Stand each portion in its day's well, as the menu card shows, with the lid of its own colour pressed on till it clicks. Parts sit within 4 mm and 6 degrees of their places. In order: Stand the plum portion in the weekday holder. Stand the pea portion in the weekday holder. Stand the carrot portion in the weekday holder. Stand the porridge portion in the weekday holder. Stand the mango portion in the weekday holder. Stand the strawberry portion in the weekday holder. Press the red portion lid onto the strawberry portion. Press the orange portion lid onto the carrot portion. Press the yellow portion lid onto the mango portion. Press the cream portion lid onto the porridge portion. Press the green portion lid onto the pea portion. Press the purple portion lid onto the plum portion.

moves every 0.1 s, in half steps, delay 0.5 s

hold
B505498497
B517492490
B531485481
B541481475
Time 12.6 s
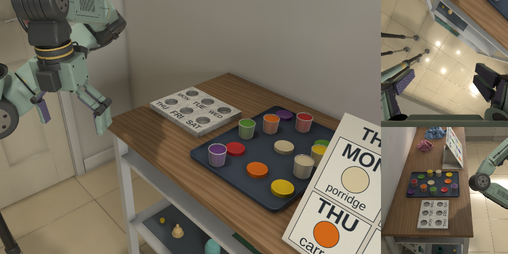C532 R439595407505600503596496472120e440567489

B542481474
B535484479
B520491488
hold
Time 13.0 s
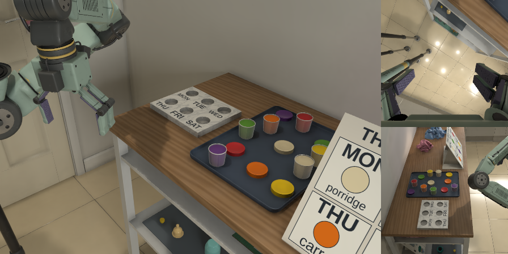C532 R445594404505600502595496470120e449567486

hold
hold
hold
hold
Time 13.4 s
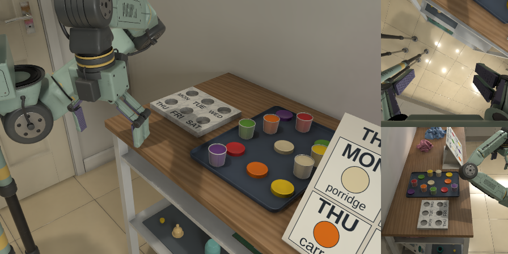C532 R461595397504600502593497464120e468567479

hold
R509504509502504498497
R524510521505512495491
R539516539509520489500
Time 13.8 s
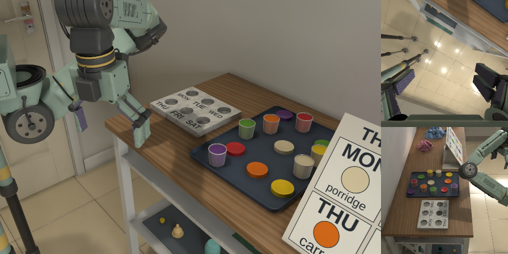C532 R460595398505600502593496464120e467567480

R552520553514526486489e490516535
R559522560516530484500e468496550
R561522562516532484489e463496554
R561522562516532484500e461498554
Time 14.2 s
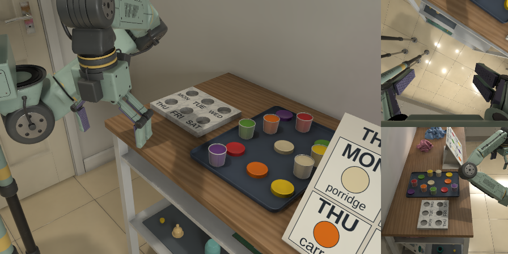C532 R462596400507600503592495460115e468569481

R563524560516532482489e463504552
R563524562516532482500e455500555
R561522560514532484489e457508553
R561522560516532484500e468526550
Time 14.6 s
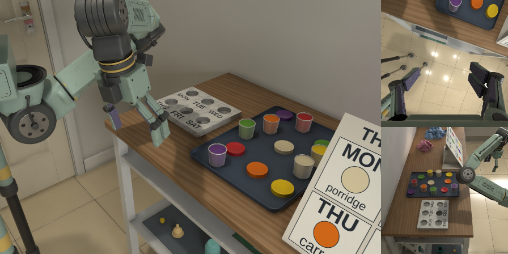C532 R473600411519598511581491442101e464570490

R559524560516530482489e474538547
R561524560514530482500e455522551
R563524560514532482490e447518552
R563522560516532482500e451528550
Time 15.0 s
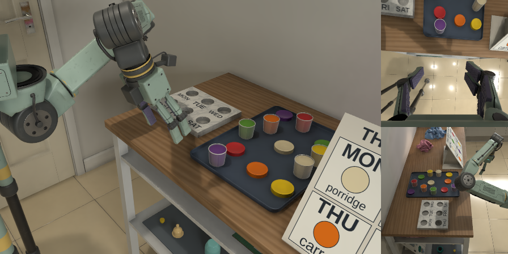C532 R487605424533593515564490424087e456571501

R561524558516532482490
R561536558514532484500
R556546553512530483500
R538550537509520489500
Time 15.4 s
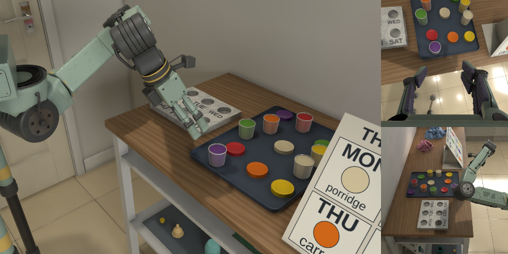C532 R500610436547587516544492411073e448577511

R518542516505510495500
R506524503
hold
R500502500
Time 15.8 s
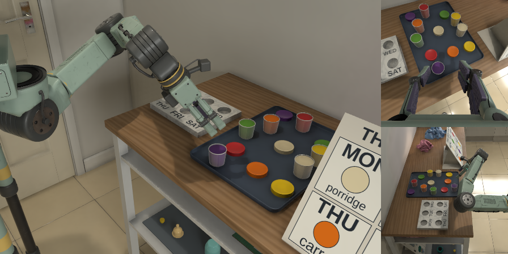C532 R512617448560579513523498403063e440588521

hold
hold
hold
R501516504
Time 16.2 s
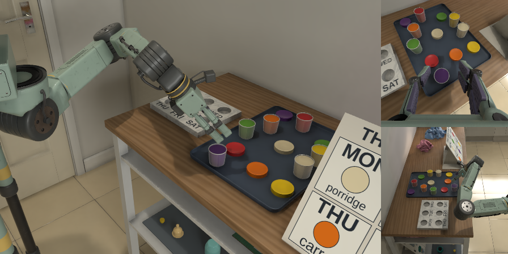C532 R515623450563577512518500402063e438593523

R503538508500500498500e489516511
R504568513
R504584513
R503576506
R500548502500500500482
R498524500
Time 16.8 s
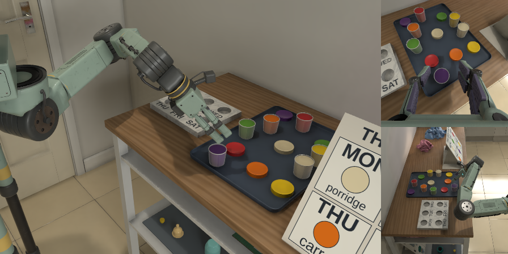C532 R515625451563577512519500402063e437594524

R500510500
hold
R500500500
hold
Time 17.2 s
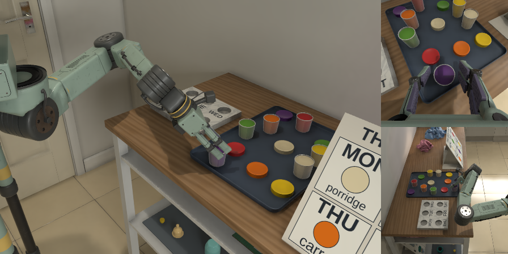C532 R516640453563577512519500402063e436602526

hold
R500500500500500500495
hold
hold
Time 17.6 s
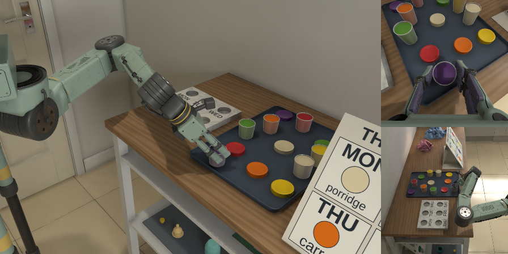C532 R516642453563577512519500402048e436603526

hold
hold
R500482500
R500458504
R494428515500496500500
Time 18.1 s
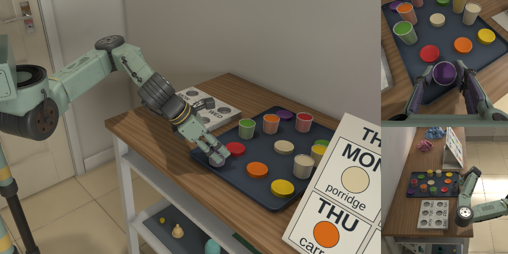C532 R516642453563577512519500402048e436603526

R488412533500492500500
R478430566500484500500
R470462593500474500500e428486525
R464486610500470500500e416498526
R460496612500470500500e412506523
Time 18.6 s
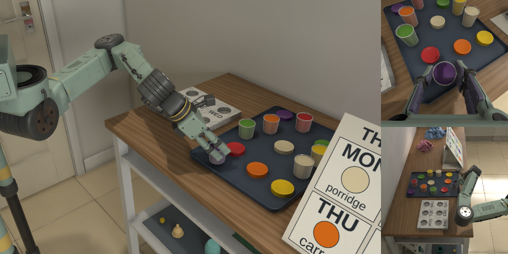C532 R515637453563577512519500402048e435599526

R460500614500470500500
R462500612502470500500
R462500610502470502500
R460500614502468500500
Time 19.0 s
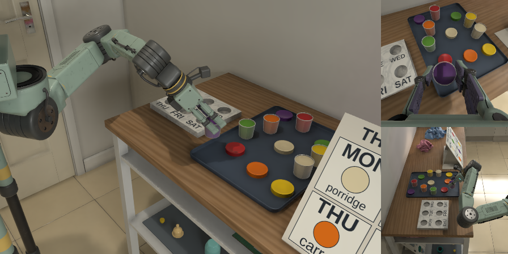C532 R511624468561577520532499405048e422596530

R460504610500468500500e431512504
R463510606500470500500e437512500
R472518579500478500500e454510498
R484524546502488500500
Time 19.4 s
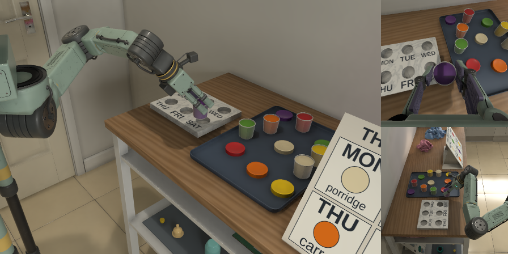C532 R503624492555577532551500414048e405599534

R494518519
hold
hold
hold
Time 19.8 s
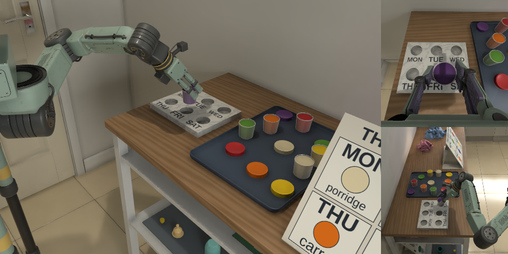C532 R495626514547577543568499427048e392602535

hold
hold
hold
R500518498
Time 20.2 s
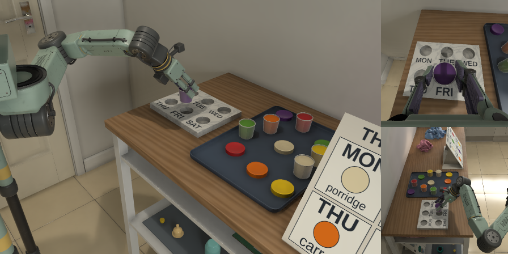C532 R494629518546577545570500429048e390603535

R500538496
R500550496
R500548496
R500542498
R500530498
R500516500
hold
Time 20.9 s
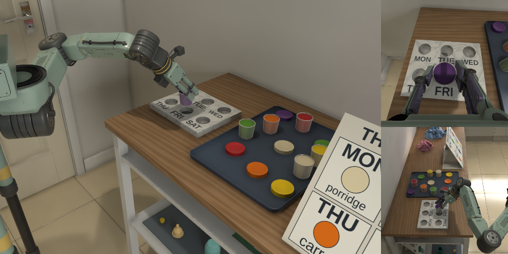C532 R494634517546577545570500429048e390606535

hold
R500500500498498500513
hold
R500500500500500500500
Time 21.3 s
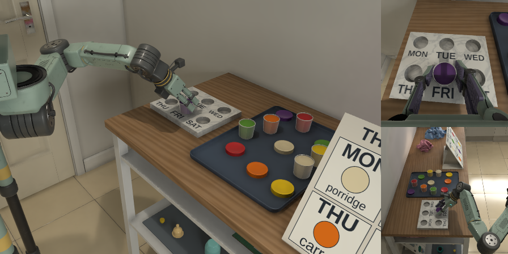C532 R494641517546576545570500429048e390610535

hold
hold
hold
R500482500
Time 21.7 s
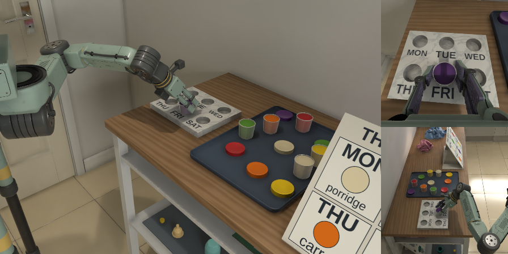C532 R494642517546577545571499430051e390610535

R504462499
R520438486500504500500
R542426473502510498500
R568442456502516496500e571458497
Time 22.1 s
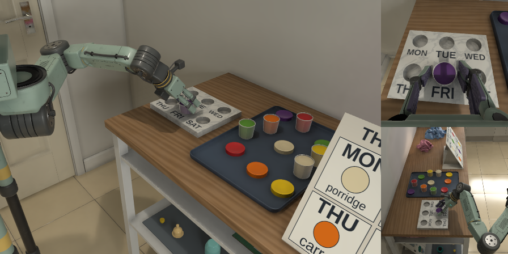C532 R494642517546577545571500429061e390610535

R586470444502520496500
R594494439502520496500
R596498437503522494500
R594500437505522495500
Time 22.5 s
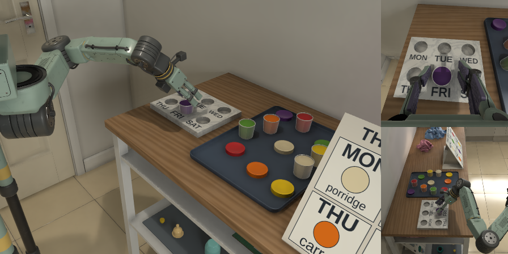C532 R498631515547576544569500427061e395604535

R594502437505522495500
R594508437503522494500
R587516444503520494500e567504478
R564526457503516494500
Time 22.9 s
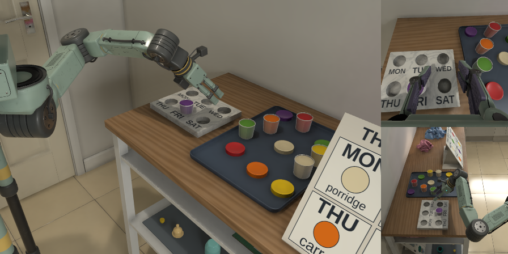C532 R517627502555574538557499418061e413600533

R535530476500510496500
R513520492
hold
hold
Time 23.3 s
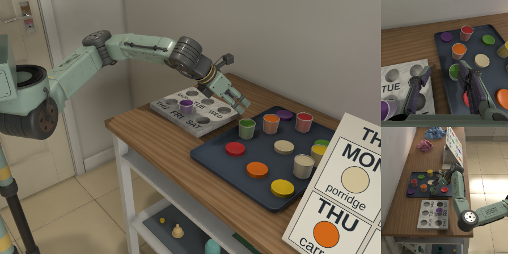C532 R536628489562572531545500411061e430600528

hold
hold
hold
R500510500
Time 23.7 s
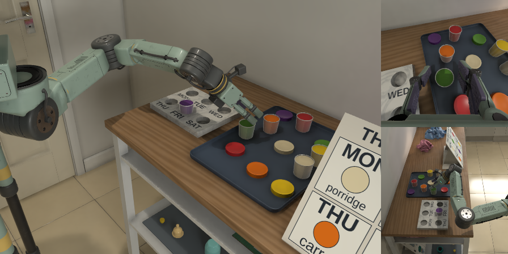C532 R541632486565571529541500409061e433602527

R500520500
R500534500
R500542500
R500538500
R500526500500500500484
R500514500
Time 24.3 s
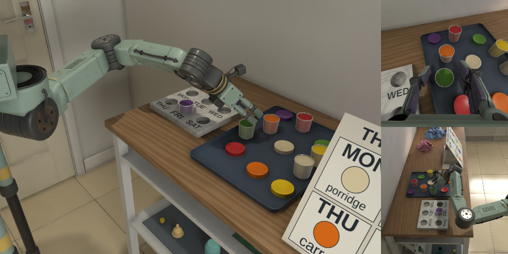C532 R540633486565571529541500409061e433604527

R500506500
hold
hold
hold
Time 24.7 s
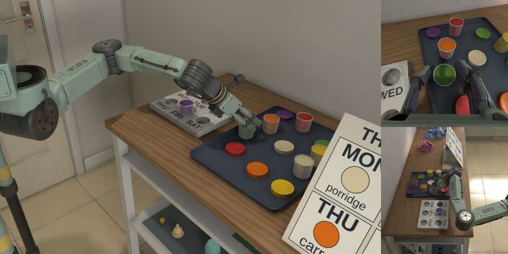C532 R541641486565571529541499409061e433607528

hold
hold
R500482500
R498460502500500500495
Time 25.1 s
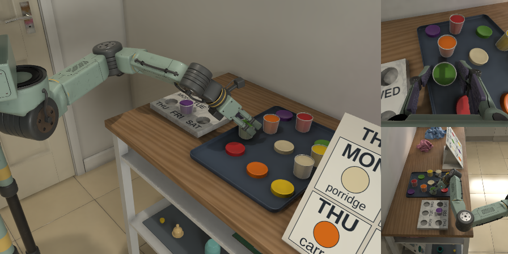C532 R540642486565571529541500409056e433608528

R492430513500496500500
R482414530500492500500
R467428556500488500500
R452458581502482500500e439476519
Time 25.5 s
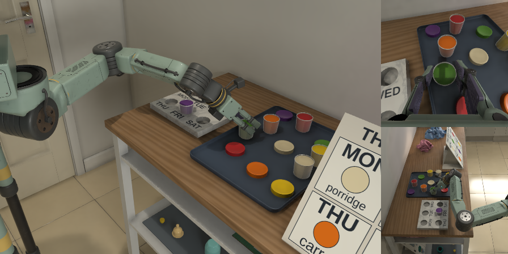C532 R540642486565571529541500409048e433607528

R442484598502478500500e427488521
R441496600500476500500
R439500601500476500500
R442500598500478500500
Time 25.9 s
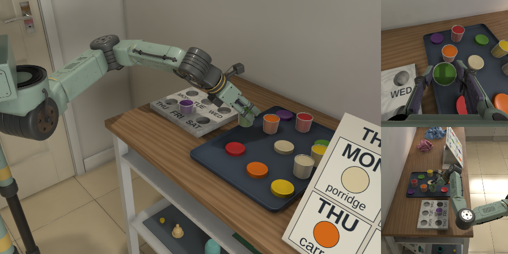C532 R538627490564571531544499410047e429601529

R440504597500478500500
R445510590500478502500
R459518568500484502500e457504503
R477524541502490500500
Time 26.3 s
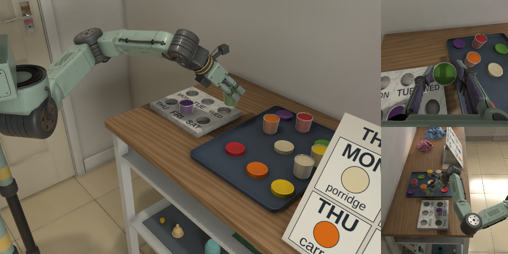C532 R526624510558570540557500418047e414600533

R490516517
R496506503500498500500
hold
hold
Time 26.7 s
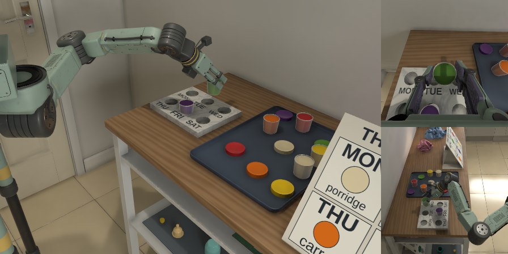C532 R515626530551571549569500428047e402603535

hold
R500518500
R500538500
R500550500
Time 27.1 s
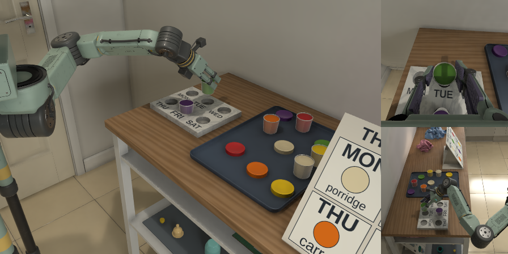C532 R513628533550571550571500430047e400603535

R500550500
R498542500
R498530500
R500516498
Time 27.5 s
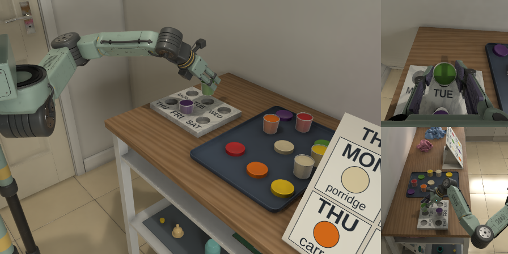C532 R513632533550571550571500430047e400605535

hold
hold
hold
R500502500500500500513
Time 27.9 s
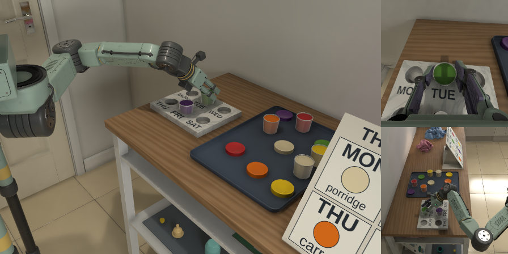C532 R513641533550571550571500430047e399610535

hold
hold
hold
hold
hold
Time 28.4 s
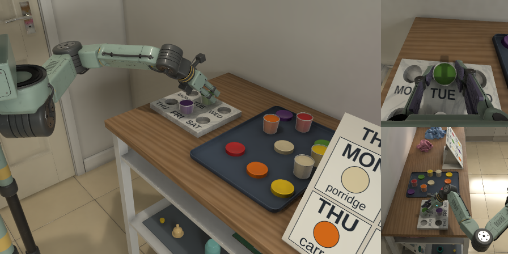C532 R513641533550571550571500430048e399611535

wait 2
R500484500
R502464498
R514440488500504500500
R531428476500508500500
R556440457500512502500
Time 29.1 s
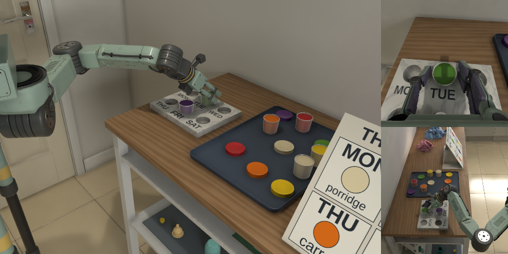C532 R513642533550571550571500430061e399611535

R574468443500514502500
R583490434500516502500e582482486
R585496430498518500500e579488484
R581498431498518500500e575494481
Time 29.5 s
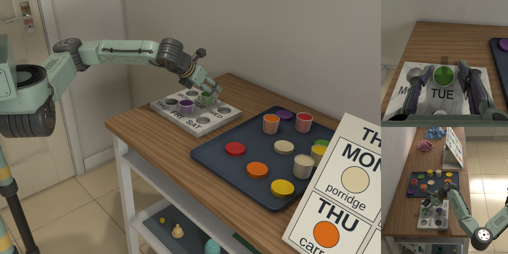C532 R515633531551571549570500429061e403605535

R585500432500520500500e580496476
R585502432500520502500e576496473
R583502432498518500500
R581508433498518500500
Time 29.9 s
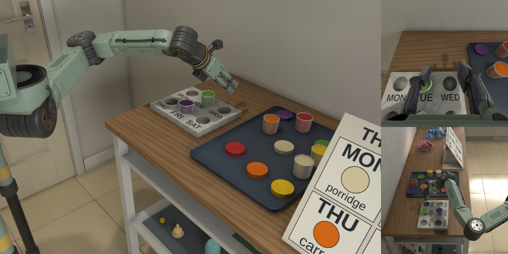C532 R529627519554572544562501422061e419601532

R574518439500516500500
R552526458500512500500
R529528477500508500500
R509518495
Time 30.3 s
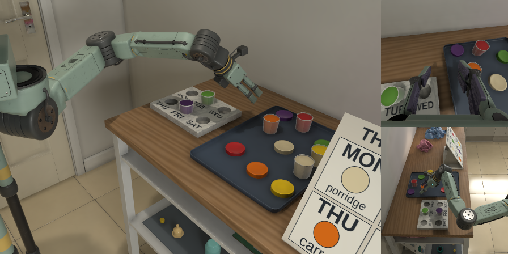C532 R547627505559573535551500414061e436600526

R502508498
hold
hold
hold
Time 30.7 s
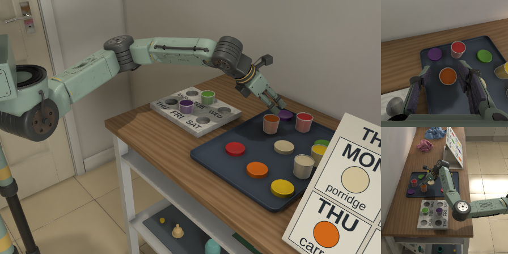C532 R560631494561574529542500409061e446602521

hold
R500508500
R500520500
R500534500
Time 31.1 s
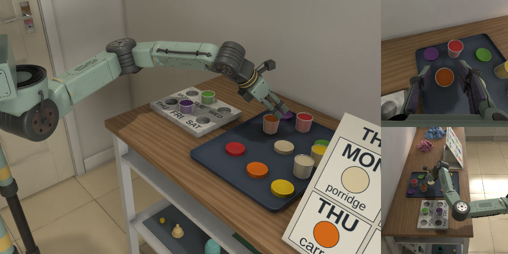C532 R561632493562573528541500409061e446603521

R500542498
R500538498
R500526500500500500484
Re496500503
R500506500
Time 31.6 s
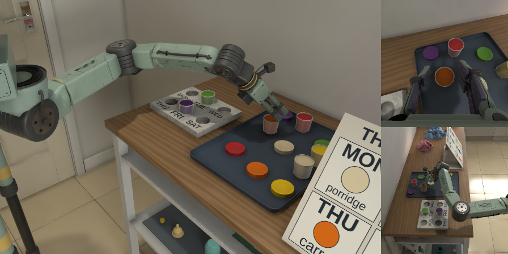C532 R561636493562573528541500409061e446605521

hold
hold
hold
R500504500500500500495
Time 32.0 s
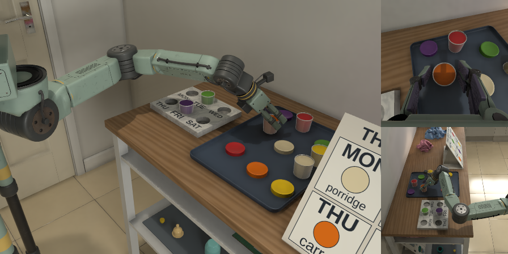C532 R561642493562573528541500409056e445608521

hold
hold
hold
hold
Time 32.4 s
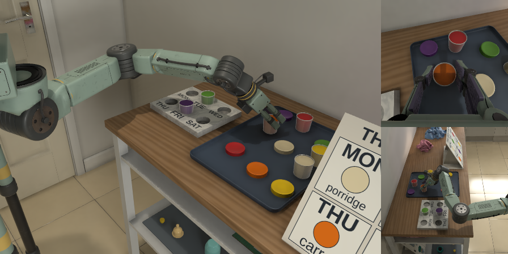C532 R561642493562573528542500409048e445608521

R500486498
R498464500
R487430504500498500500
R470414514500494500500
R442428527500490500500
R418458542500484500500e438476529
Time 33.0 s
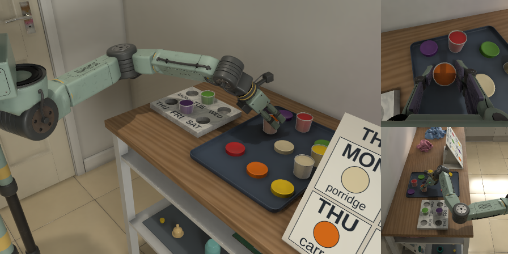C532 R561641493562573528542500409048e445607521

R403484550500480500500e421484535
R397494552500480502500
R395500551500480502500
R399502550500480502500
